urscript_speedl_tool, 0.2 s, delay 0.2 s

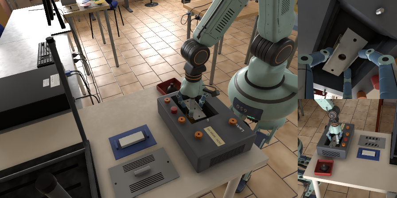R 123 575 597, 0 100 0, -93 0 -37, 57, tips 0 -42 147, 29 19 146, -28 17 146. Base. Camera 664, -6 65 76, 100 9 0

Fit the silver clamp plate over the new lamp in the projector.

speedl(in_tool([0.014, 0.009, 0.033, 0.00, -0.09, -0.26]), a=5)
rq_move(180)
set_thumb([0.000, 0.000, 0.000])
set_index([0.000, 0.000, 0.000])
set_middle([0.000, 0.000, 0.000])
set_base([0.000, 0.000, 0.00])
